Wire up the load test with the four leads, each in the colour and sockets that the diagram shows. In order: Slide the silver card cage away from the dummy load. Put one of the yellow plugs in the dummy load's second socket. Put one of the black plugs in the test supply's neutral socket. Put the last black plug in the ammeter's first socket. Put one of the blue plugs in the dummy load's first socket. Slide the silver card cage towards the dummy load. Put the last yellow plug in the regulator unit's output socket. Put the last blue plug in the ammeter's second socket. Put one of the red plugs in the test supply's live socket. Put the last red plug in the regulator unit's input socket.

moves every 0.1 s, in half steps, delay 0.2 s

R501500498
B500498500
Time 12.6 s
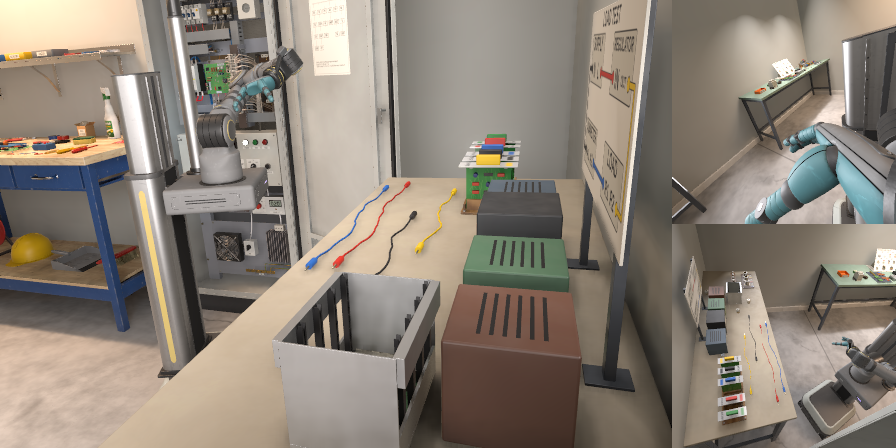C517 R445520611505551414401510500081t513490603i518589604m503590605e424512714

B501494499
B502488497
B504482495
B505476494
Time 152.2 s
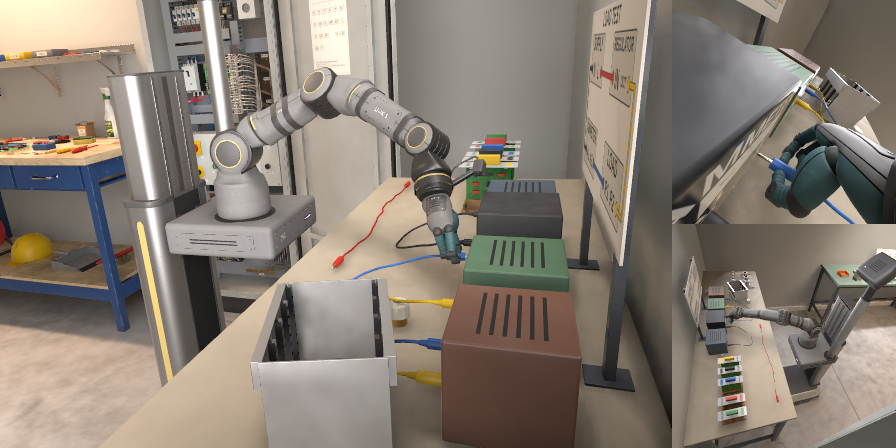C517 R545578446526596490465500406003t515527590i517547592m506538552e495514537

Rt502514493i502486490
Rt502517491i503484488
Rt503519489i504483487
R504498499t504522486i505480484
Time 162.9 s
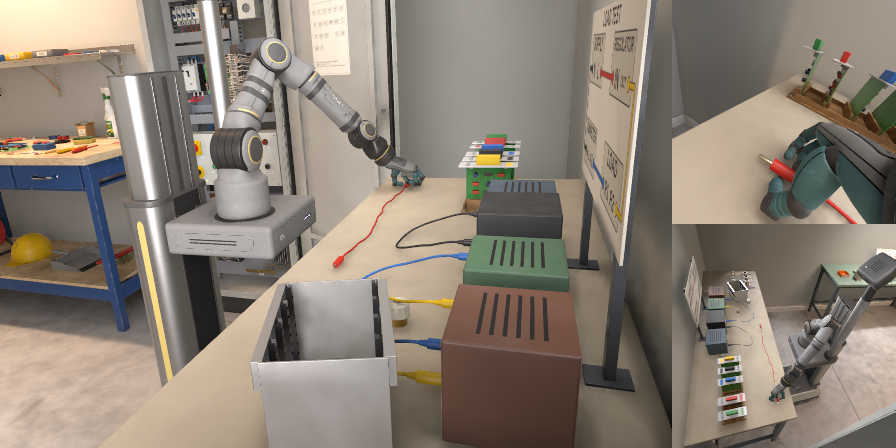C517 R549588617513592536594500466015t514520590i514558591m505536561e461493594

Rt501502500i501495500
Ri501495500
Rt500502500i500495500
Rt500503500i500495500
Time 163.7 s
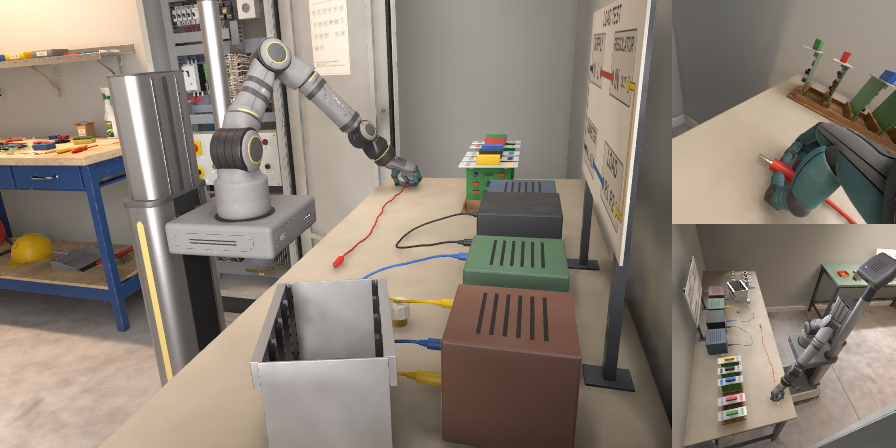C517 R549588617513592536594500466004t515526591i515548592m505536561e461493594

Rt503524485i505479483m500500497
hold
Rt503523485i505480484m500500497
Rt503520489i504482488
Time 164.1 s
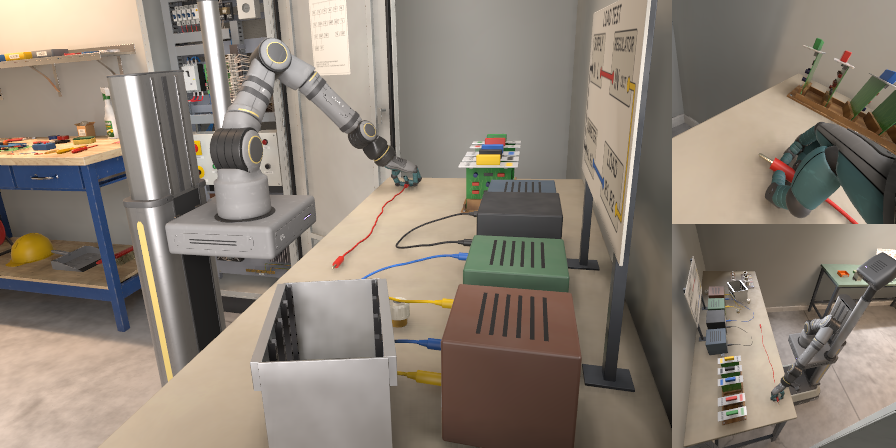C517 R549589617513592536594500466001t515528589i516546590m505536558e461493595

Rt502515492i503485491m500500497
Rt501511495i502488494
R499496498t502515492i503485490m500500498
R499478496500502500500t502518490i503483488m500501498
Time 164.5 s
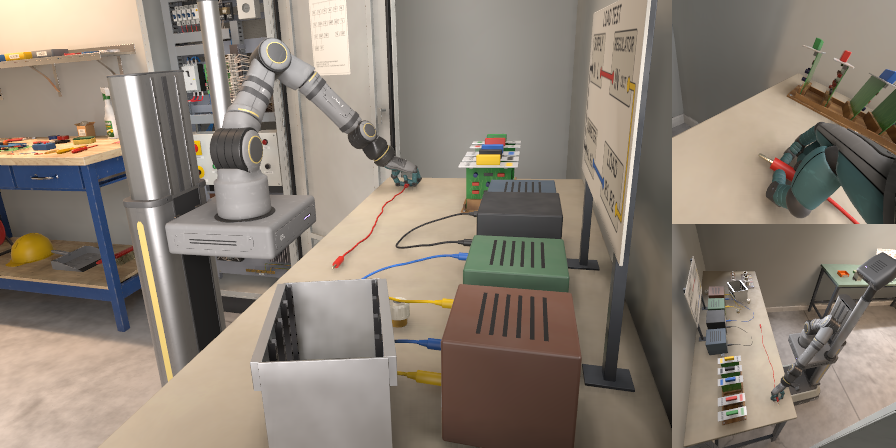C517 R549589617513592536594500466001t515528590i516547591m505537555e461493595

R500454492500508500500
R497424476500518500500t502513493i502487491m500501498
R494406456500528500500t502510495i502489493
R490404436500536500500t502512494i502488492e442466470
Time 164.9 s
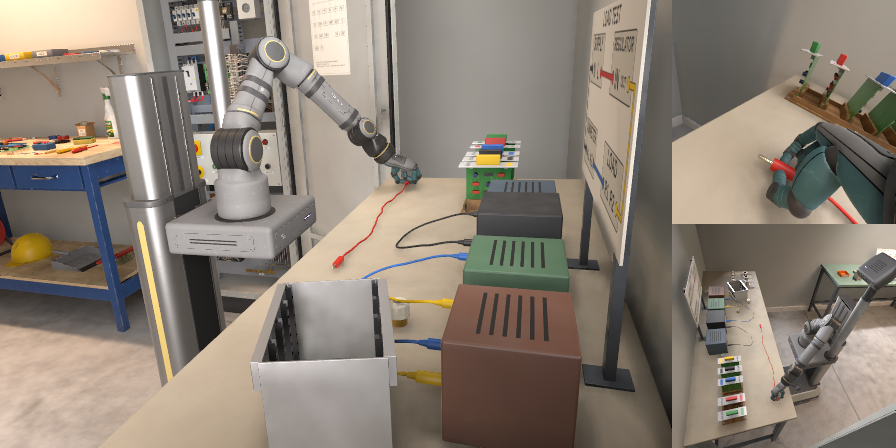C517 R549584616514592535593500464002t514528590i516547592m505537553e457490593

R489414419499542503500t503515493i503486491e449472470
R490434402499544503500t503517491i504484489m500500501
R491456390499546503500t503519489i504482487
R491480379498544501500t503521487i505481485
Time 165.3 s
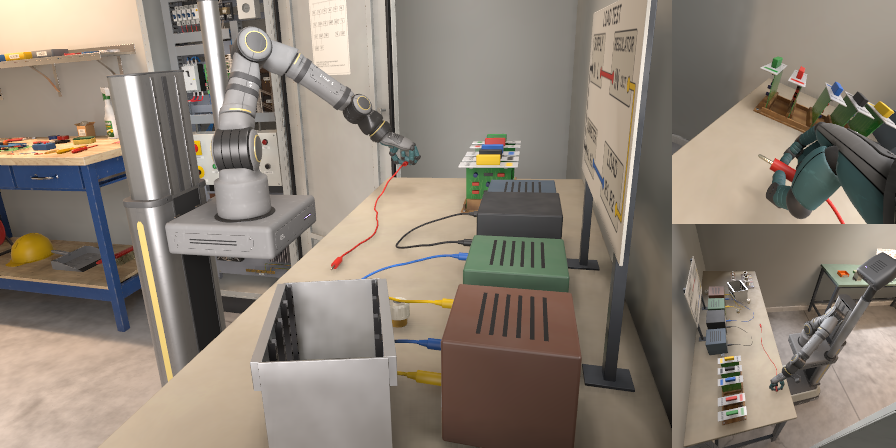C517 R548567604521593531583500444002t515527590i516546591m505538552e448485587

R491496373496544501500t503523485i505479483
R493506370497542503500t504523485
R492510368499542503500
R492512368499542503500t504521487i505480485
